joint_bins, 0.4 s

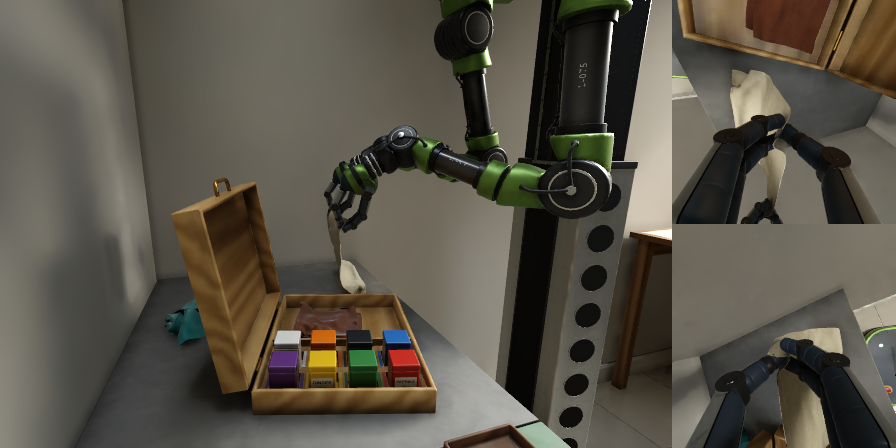R joints -15 -24 126 -42 -50 -154, 443 -246 208, 34 -35 -87, -92 5 -38, 0, tips 0 -5 146, 12 4 147, -12 5 147. L joints -44 -11 119 -37 -60 -124, 439 -27 208, 32 -19 -93, 95 8 31, 0, tips 0 3 146, 12 -8 147, -12 -6 147. Torso joints 758. Base. Camera 530 827 399, -8 -97 -22, -100 9 0

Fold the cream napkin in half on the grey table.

132 141 106 124 141 132 0 128 128 128 128 128 128 128 128 128 138 136 108 129 146 129 0 128 128 128 128 128 128 128 128 128 128 128 128 128
